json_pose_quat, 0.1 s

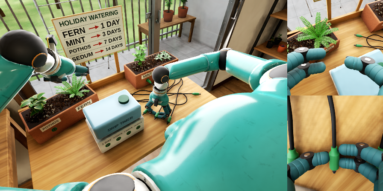R 389 -95 -1, -6 7 -100, -84 -54 1, 11, tips 0 -16 129, 12 13 130, -12 12 131. L 496 191 305, 61 -29 -74, -43 -90 0, 26, tips 0 22 129, 12 -21 130, -12 -21 130. Base. Camera 6 221 616, 61 -38 -70, -55 -83 -2
{"right": {"position": [0.389, -0.095, -0.001], "rotation": [0.018, -0.877, 0.479, 0.041], "gripper": 0.011, "thumb": [0.000, -0.016, 0.129], "index": [0.012, 0.013, 0.130], "middle": [-0.012, 0.012, 0.131]}, "left": {"position": [0.496, 0.191, 0.305], "rotation": [0.080, 0.910, -0.204, 0.352], "gripper": 0.026, "thumb": [0.000, 0.022, 0.129], "index": [0.012, -0.021, 0.130], "middle": [-0.012, -0.021, 0.130]}, "base": [0.000, 0.000, 0.000]}

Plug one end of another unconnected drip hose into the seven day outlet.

{"right": {"position": [0.388, -0.095, -0.002], "rotation": [0.018, -0.877, 0.479, 0.042], "gripper": 0.012, "thumb": [0.000, -0.018, 0.129], "index": [0.012, 0.009, 0.131], "middle": [-0.012, 0.014, 0.131]}}
